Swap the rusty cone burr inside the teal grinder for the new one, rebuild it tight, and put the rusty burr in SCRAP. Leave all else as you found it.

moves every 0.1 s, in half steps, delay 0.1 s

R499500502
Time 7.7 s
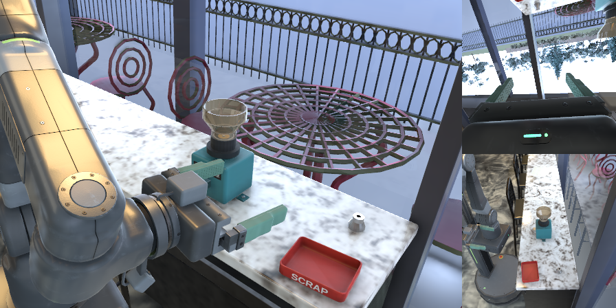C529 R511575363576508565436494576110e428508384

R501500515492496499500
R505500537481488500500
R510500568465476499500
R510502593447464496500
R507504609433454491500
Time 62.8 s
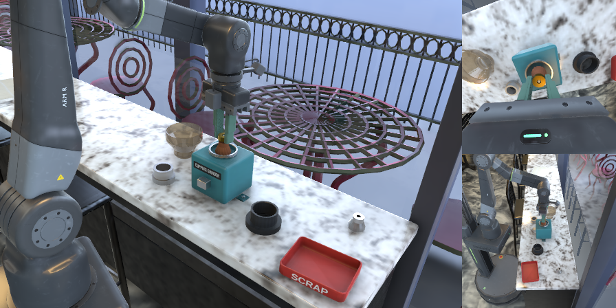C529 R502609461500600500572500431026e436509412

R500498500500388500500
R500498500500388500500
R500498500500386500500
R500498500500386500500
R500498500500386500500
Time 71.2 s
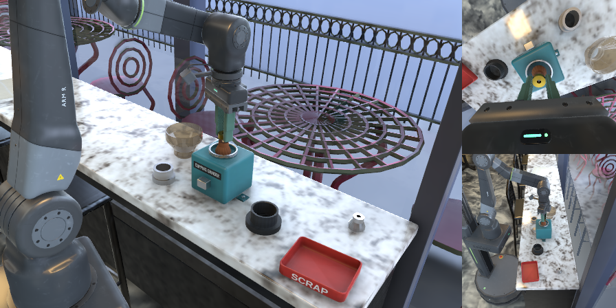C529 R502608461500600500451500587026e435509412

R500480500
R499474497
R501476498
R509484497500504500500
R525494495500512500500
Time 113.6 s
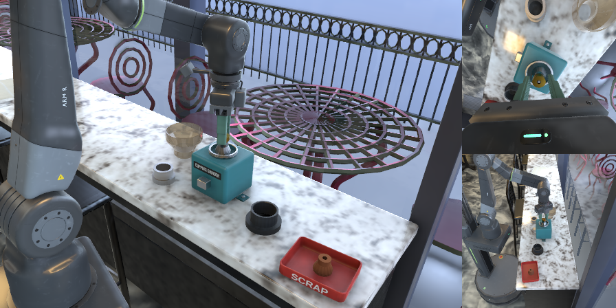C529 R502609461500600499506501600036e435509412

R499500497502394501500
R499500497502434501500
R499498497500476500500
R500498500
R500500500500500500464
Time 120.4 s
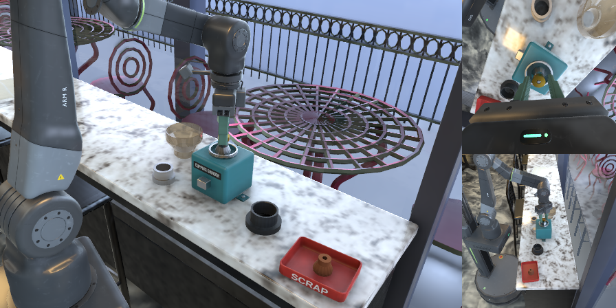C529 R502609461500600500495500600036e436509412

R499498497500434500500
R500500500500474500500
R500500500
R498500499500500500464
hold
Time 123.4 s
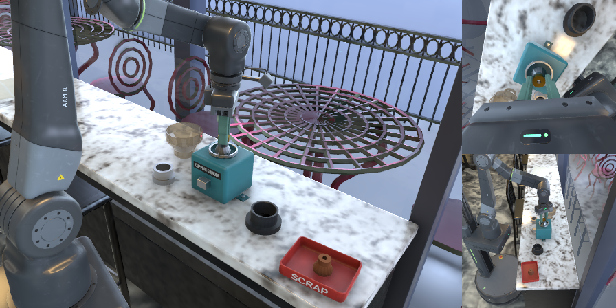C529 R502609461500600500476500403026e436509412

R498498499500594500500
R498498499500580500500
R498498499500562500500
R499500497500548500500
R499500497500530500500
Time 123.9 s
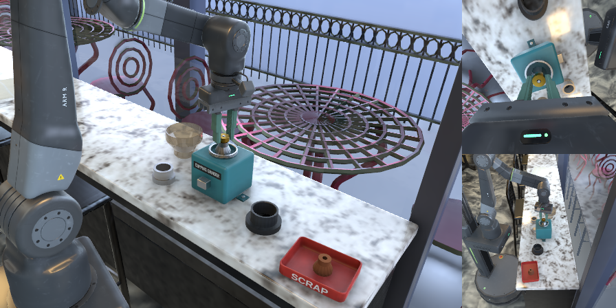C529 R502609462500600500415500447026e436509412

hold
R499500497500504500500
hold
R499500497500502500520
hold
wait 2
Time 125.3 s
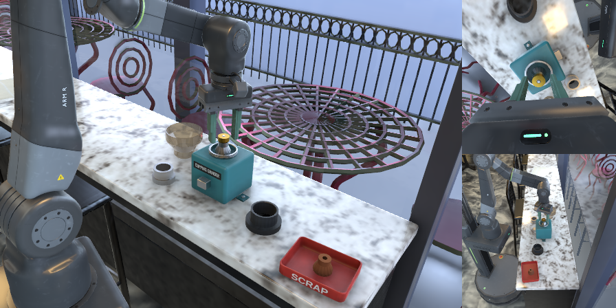C529 R502608461500600500409500459046e435509412

R483468501502480494500
R459480504504458489500
R434492504507436483500
R417510505505418477500
R410526507503408470500
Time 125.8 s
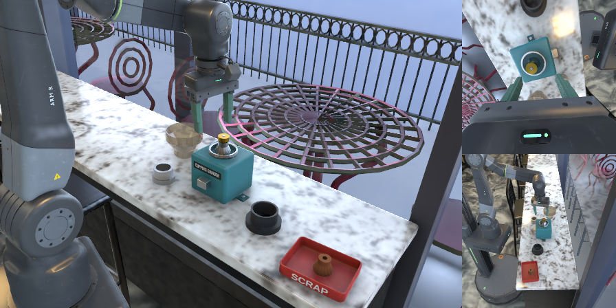C529 R494601462507600504425508434070e426507403

R411542509500404466500
R415550509496404465500
R424560507491408463500
R431564507487412462500
R444562510486424464500
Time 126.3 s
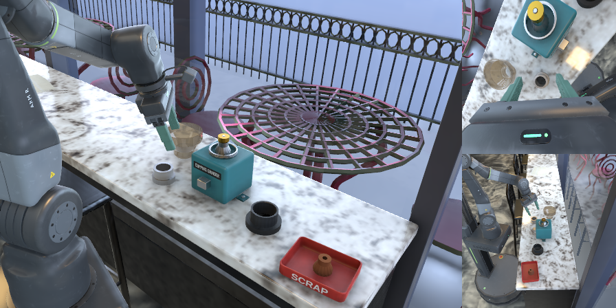C529 R471613464529594518506517402070e418507386

R459554510488438471500
R477542507492458480500
R492530506495476488500
R501516504497490495500
R502506501
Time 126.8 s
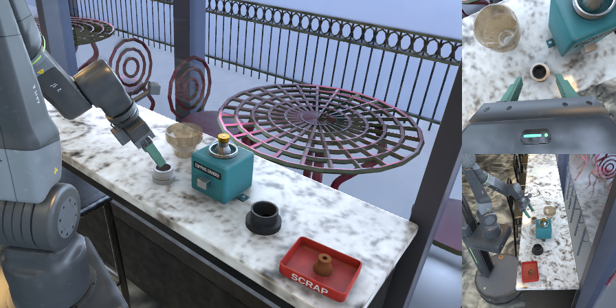C529 R461625466540588527556500417070e420507391

hold
hold
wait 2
R502500501
hold
R502502501
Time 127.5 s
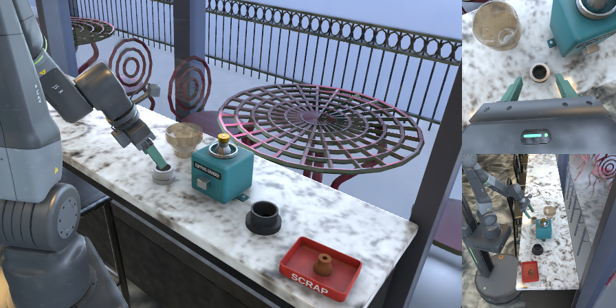C529 R462626466540588527556500417070e420507392

hold
hold
hold
R508512502
R515526507
R520538511
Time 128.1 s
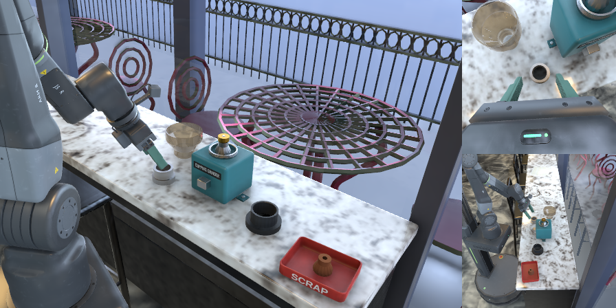C529 R462627466540588527556500417070e420507395

R519542512
R516536509
R509524505
R504512501
hold
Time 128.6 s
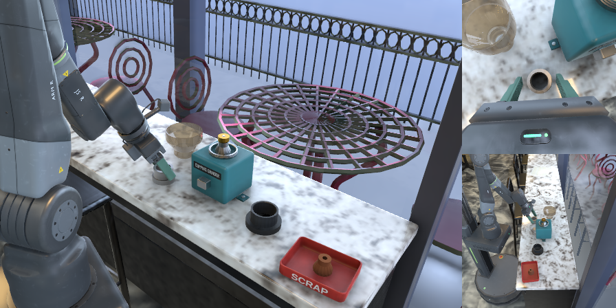C529 R467637469540588527556500417070e425508410

hold
R501498498500500500460
R501500498500500500460
R500500500502500501460
hold
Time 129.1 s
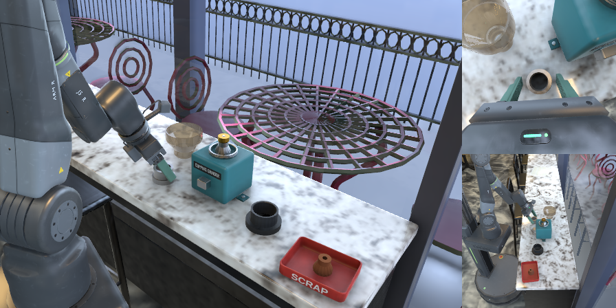C529 R467637469540588527556500417070e425508410

R500498500500500500500
R500498500500500500460
R500500500500500500490
R501500498500500500490
R501498498500500500490
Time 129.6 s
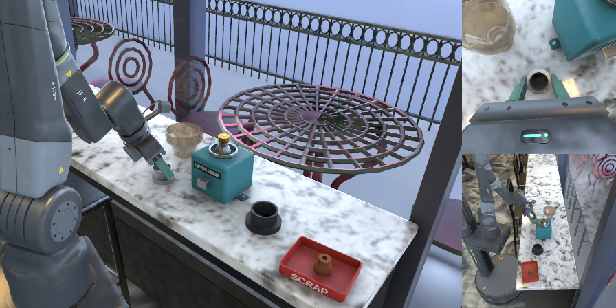C529 R467637469539588527556500417049e425508410

hold
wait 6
R499498497
hold
hold
hold
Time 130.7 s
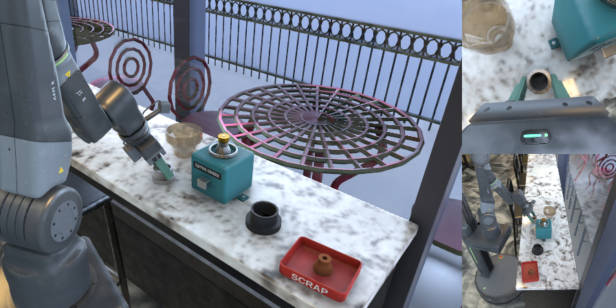C529 R466637469539588527556500417049e425508410

R502478501501500498500
R503456499
R505430497500498500500
R512410495
R525400493500496500500
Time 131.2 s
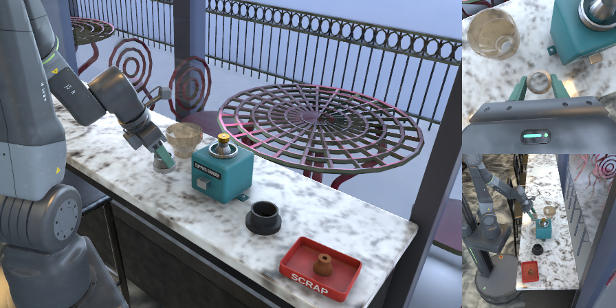C529 R468626469539588528557500418049e422507400

R541402490500494500500
R559412487
R572424485499496497500
R583436484499496497500
R587450484
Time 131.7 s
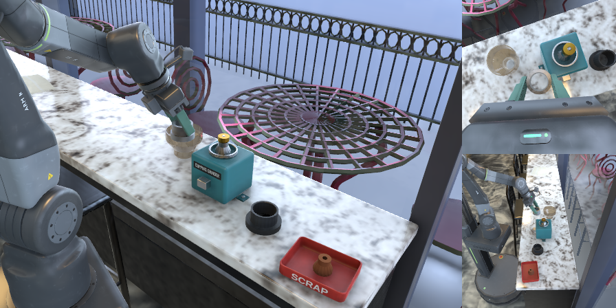C529 R481603466538588530561501421049e415508382

R583464483501498498500
R576478485
R563490487499498497500
R547500490498498499500
R528506492
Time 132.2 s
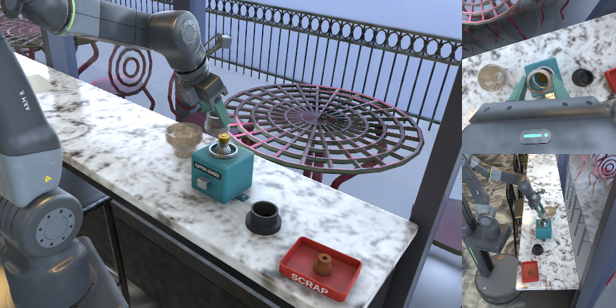C529 R500597463537588530563500422049e415507388

R512512495
R503508499
R500502500
hold
hold
R501504498
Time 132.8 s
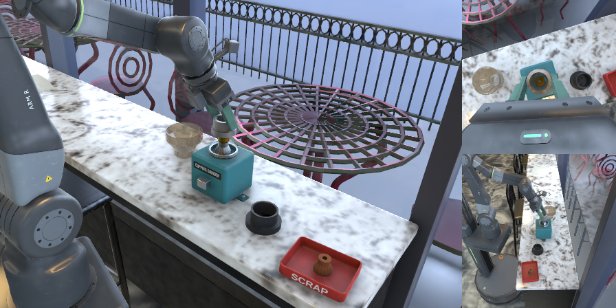C529 R503599462537588530563500422049e417507392

R501510498
R500516500
R498520499
R498526499
R498532499
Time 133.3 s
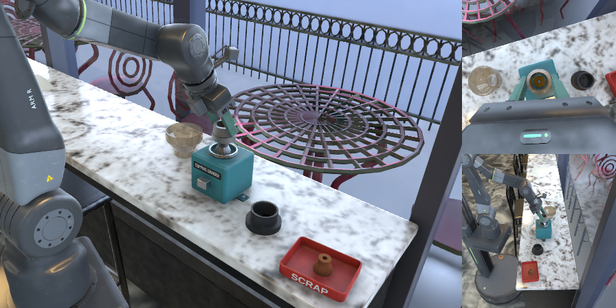C529 R503603462537588530563500422049e419507393

R500534500
R500530500
R499524497
R499514497
R498506499
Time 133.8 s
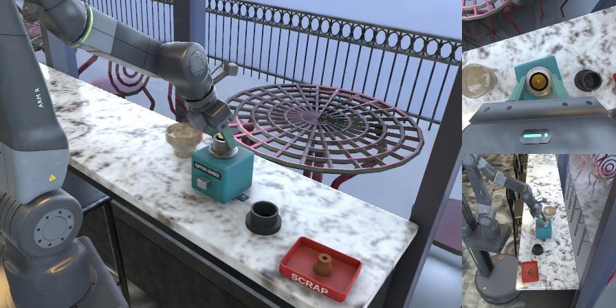C529 R503612462537588530563500422049e422507397

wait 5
R500500500
hold
hold
R500502500500500500521
hold
hold
hold
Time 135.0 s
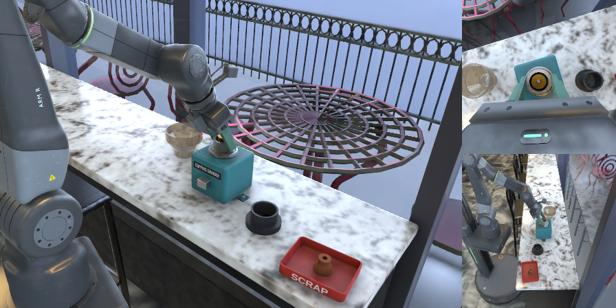C529 R503612462537588530563500422049e423507398

hold
hold
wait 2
R494484494
R487468488
R482458484
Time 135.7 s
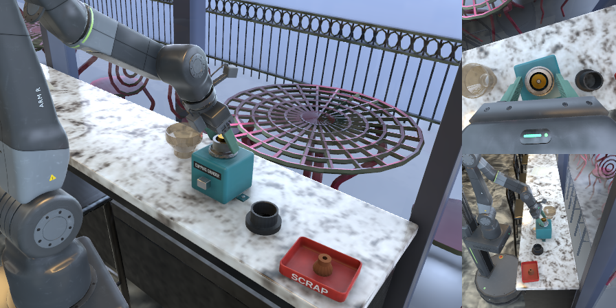C529 R503611462537588530563500422070e422507397

R482458484498498499510
R493468481494490500500
R508482475487480500500
R530494459477464499500
R547502446468448500500
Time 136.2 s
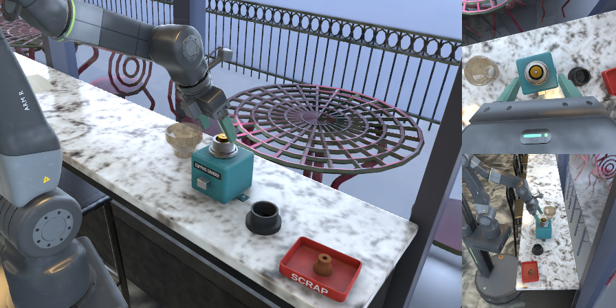C529 R500603457535589529569497427080e416507390

R559512435463436503500
R563520428463428505500
R563532428464424507500
R560544431468422509500
R552558441472422510500
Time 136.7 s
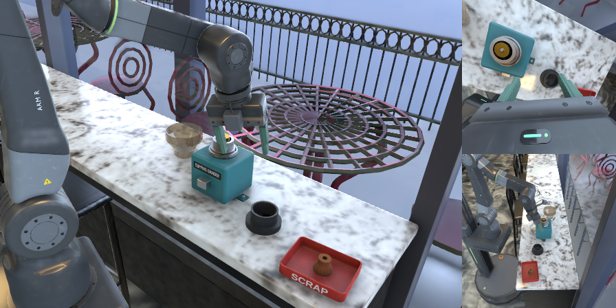C529 R515606440519597516597484481080e428507400

R543568451473424512500
R527568467479434512500
R512562481486446510500
R503544490491464508500
R497530495494480504500
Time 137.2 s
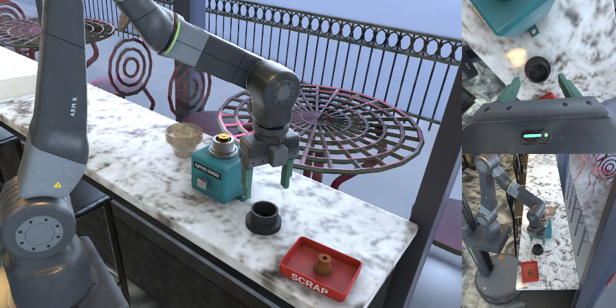C529 R525623429502600503589497545080e450512409

R497514497497492501500
R498504499
hold
hold
hold
hold
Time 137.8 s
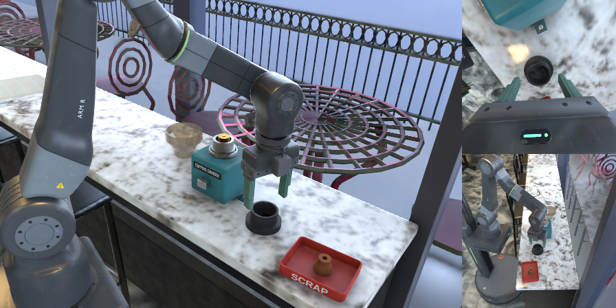C529 R526627428500600500585500553080e453513411

hold
R496498501
hold
R498498499
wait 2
R498512499
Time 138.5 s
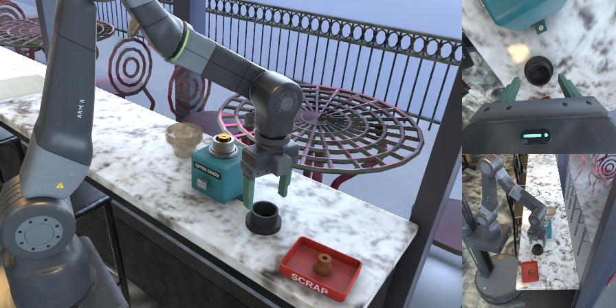C529 R525627428500600500585500553080e453513411

R498526499
R499536497
R499538497
R499534497
R498522499
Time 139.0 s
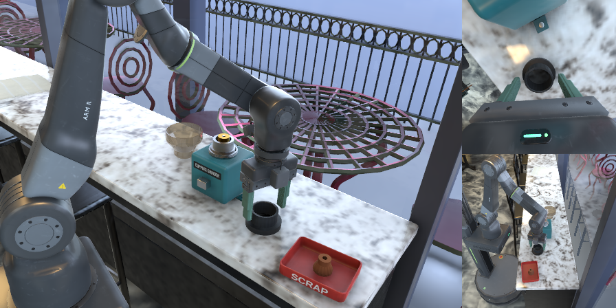C529 R525635428499600500585500553080e457515413

R496510499
R498502499
hold
R498498499500498500460
R498500499500498500460
R498500499500500500460
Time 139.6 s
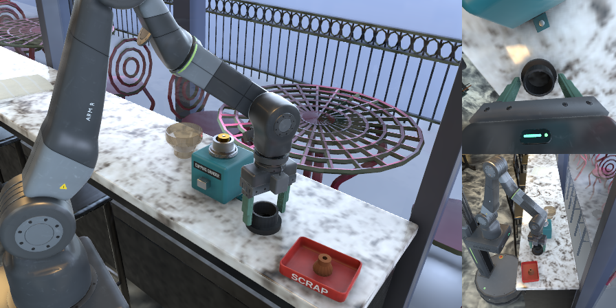C529 R525638428500600500585500553080e459516414

R498498499500500500460
R498498499500500500460
R498498499501500498490
R498498499501500498490
R498498499500500500490
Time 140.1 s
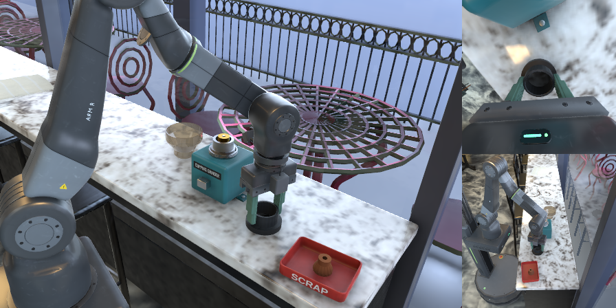C529 R526638428500600500584500553058e459516414

hold
hold
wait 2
R498480499
R497456501500496500500
R495426503500470500500
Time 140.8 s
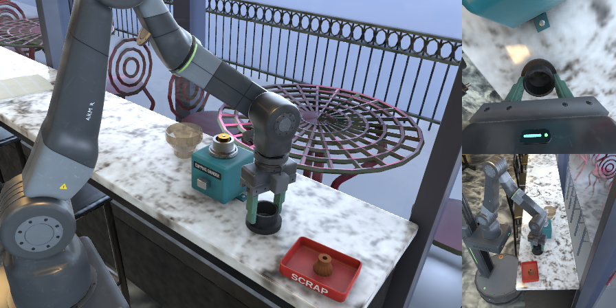C529 R526636428500600500585500553058e458515413

R491402508500440500500
R484392518500424500500
R477394533500422500500
R468406548500420500500
R458418560500420500500
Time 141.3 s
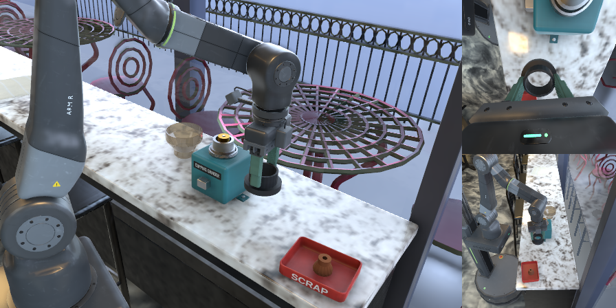C529 R523612432500600500547500588058e444510408

R448436571500422500500
R443452580500424500500
R445472581502428501500
R451488575502436501500
R460504559501448503500
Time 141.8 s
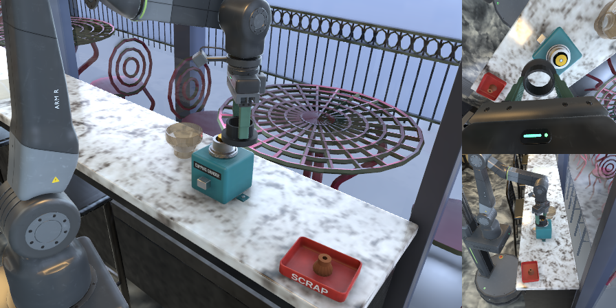C529 R509596451501600500477501597058e433508407

R468512547499460502500
R481524527500476500500
R490532512502488501500
R497532501502496501500
R499526497
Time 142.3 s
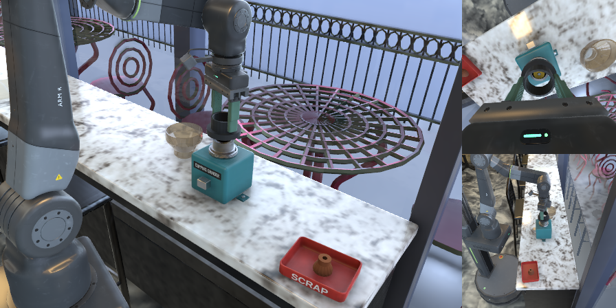C529 R502601461500600500448500585058e433509410

R499514497
hold
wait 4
R501500498
hold
hold
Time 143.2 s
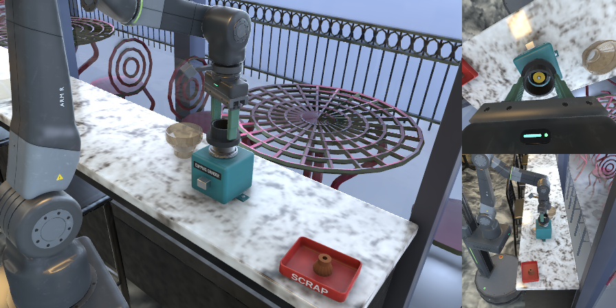C529 R502604461500600500447500585058e434509410

hold
R498502499
R498508499
R498512499
R500514500
R500514500
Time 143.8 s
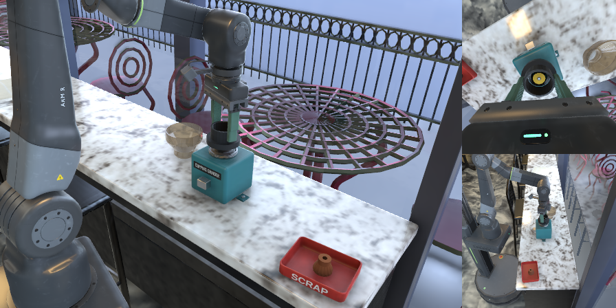C529 R502606461500600500447500585058e435509411

R500514500
R499510497
R499504497
hold
R500500500
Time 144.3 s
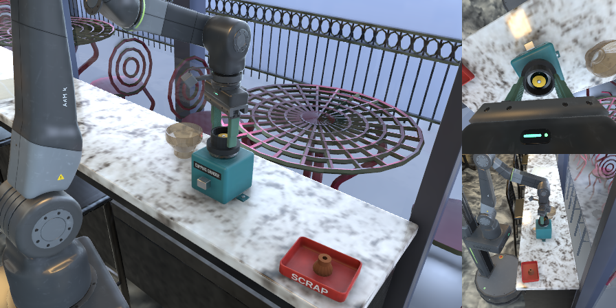C529 R502609461500600500447500585058e436509412

R500504500
R498506499
hold
R499502497
hold
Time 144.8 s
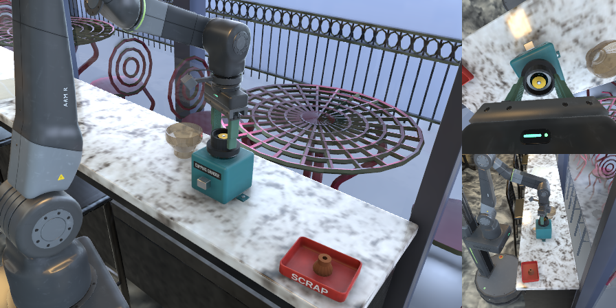C529 R502610461500600500447500585058e436509412

hold
R500500500500546500500
R500500500500592500500
R500502500500610500500
R500502500500612500500
R500502500500614500500
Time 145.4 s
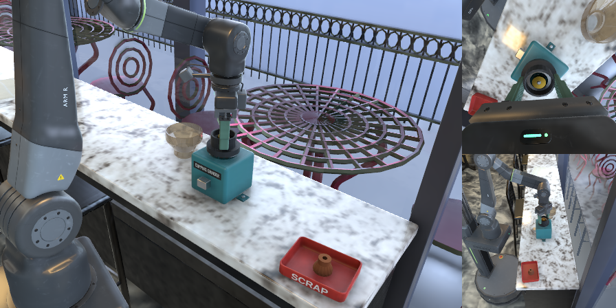C529 R502610461500600500508500600058e436509413

R500502500500614500500
R500502500500612500500
R500502500500612500500
R500502500500614500500
R500502500500614500500
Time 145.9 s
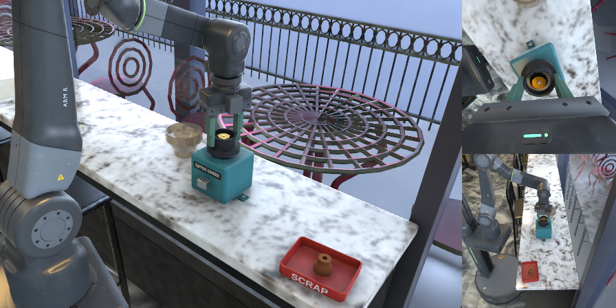C529 R502611461500600500590500543058e436509413

R500502500500612500500
R500502500500612500500
R500502500500614500500
R500502500500614500500
R500502500500614500500
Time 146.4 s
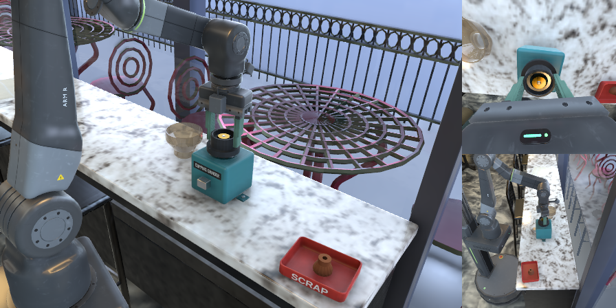C529 R502611461500600500582500443058e436509412

R500502500500612500500
R500502500500612500500
R500502500500614500500
R500502500500614500500
R500502500500612500500
